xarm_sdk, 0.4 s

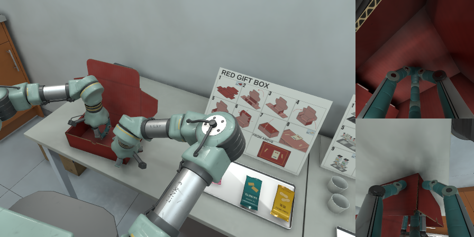R 476 -19 42, 27 31 -91, -53 84 13, 40, tips 0 -29 147, 23 13 146, -25 15 147. L 553 122 17, 1 0 -100, 18 98 0, 0, tips 0 7 146, 5 -2 146, -5 -2 146. Base. Camera -18 -334 746, 72 17 -67, 29 -96 6
right.set_servo_cartesian([475.8, -19.0, 42.2, 171.9, 23.3, -150.6])
right.set_gripper_position(242)
right.move_thumb(0.0, -28.8, 146.9)
right.move_index(23.0, 13.0, 146.5)
right.move_middle(-25.5, 14.8, 146.9)
left.set_servo_cartesian([552.7, 121.9, 16.7, -179.9, 0.8, 169.9])
left.set_gripper_position(0)
left.move_thumb(0.0, 6.6, 145.6)
left.move_index(4.7, -1.7, 145.8)
left.move_middle(-4.9, -1.7, 145.9)
base.move(0.0, 0.0, 0.0)

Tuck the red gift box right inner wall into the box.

right.set_servo_cartesian([471.3, -23.8, 32.8, 179.1, 18.9, -150.5])
right.set_gripper_position(208)
right.move_thumb(0.0, -28.3, 146.9)
right.move_index(16.5, 9.8, 146.5)
right.move_middle(-24.3, 13.9, 146.6)
left.set_servo_cartesian([550.0, 123.4, 0.5, -180.0, 0.0, 169.9])
left.set_gripper_position(287)
left.move_thumb(0.0, -22.9, 123.7)
left.move_index(-32.0, 18.1, 108.5)
left.move_middle(32.0, 17.9, 108.7)
base.move(0.0, -0.1, 0.0)
